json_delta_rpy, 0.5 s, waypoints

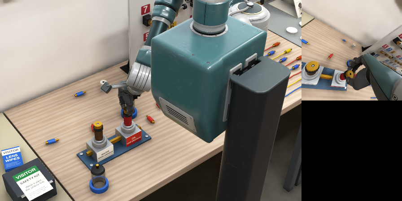R 407 -75 144, 0 0 -100, 91 -42 0, 17, tips 16 29 124, 24 61 125, 6 62 125, -10 43 56, -22 42 51. Base. Camera -480 708 1136, 55 -55 -63, -71 -71 1

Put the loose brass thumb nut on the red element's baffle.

{"arm": {"position": {"x": -0.9, "y": -0.3, "z": -2.4}, "rotation": {"roll": -0.1, "pitch": 0.0, "yaw": -17.6}, "grip": 0.02, "thumb": {"thumb_x": 3.0, "thumb_y": 28.7, "thumb_z": -11.0}, "index": {"index_x": -2.8, "index_y": -16.4, "index_z": -5.6}, "middle": {"middle_x": -0.6, "middle_y": -13.7, "middle_z": -5.6}, "ring": {"ring_x": 0.0, "ring_y": 0.1, "ring_z": 0.5}, "little": {"little_x": -0.1, "little_y": 0.0, "little_z": -0.6}}, "base": {"forward": 0.0, "left": -0.2, "turn_left": 0.0}}
